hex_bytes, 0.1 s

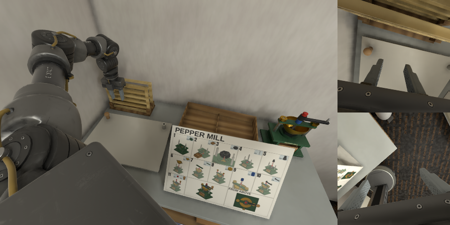R 584 361 18, 0 100 0, 74 0 -67, 110. L -285 535 675, 0 100 0, 98 0 -22, 46. Base. Head 42 44. Camera 1527, 0 70 72, 100 0 0

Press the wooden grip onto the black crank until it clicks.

8008008008008008000007BE7278C88017FE81594F800800800800800
